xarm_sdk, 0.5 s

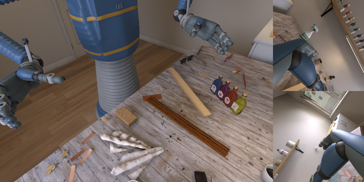R 437 -652 303, 97 22 4, 22 -97 -2, 154, tips 26 -17 196, 37 167 199, 7 168 200, -22 168 194. L 697 100 309, 55 -83 -9, -79 -56 26, 154, tips 26 17 196, 37 -167 199, 7 -168 200, -22 -169 194. Camera 931 -667 623, -53 52 -67, 72 69 -4
right.set_servo_cartesian([436.7, -652.4, 303.1, -19.6, -87.3, -147.5])
right.set_gripper_position(850)
right.move_thumb(26.3, -17.3, 196.4)
right.move_index(37.1, 167.0, 198.5)
right.move_middle(7.0, 167.8, 199.6)
right.move_ring(-22.1, 168.4, 193.7)
left.set_servo_cartesian([696.7, 99.7, 309.2, 109.2, -73.7, 15.3])
left.set_gripper_position(850)
left.move_thumb(26.4, 17.3, 196.4)
left.move_index(37.1, -167.0, 198.5)
left.move_middle(7.0, -167.6, 199.6)
left.move_ring(-22.1, -168.6, 193.6)

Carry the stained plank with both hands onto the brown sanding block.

right.set_servo_cartesian([437.1, -652.2, 303.1, -19.6, -87.3, -147.5])
left.set_servo_cartesian([696.6, 100.1, 309.3, 109.2, -73.7, 15.3])
left.set_gripper_position(640)
left.move_index(26.8, -166.9, 197.5)
left.move_middle(10.0, -73.7, 139.6)
left.move_ring(-20.0, -71.3, 148.2)
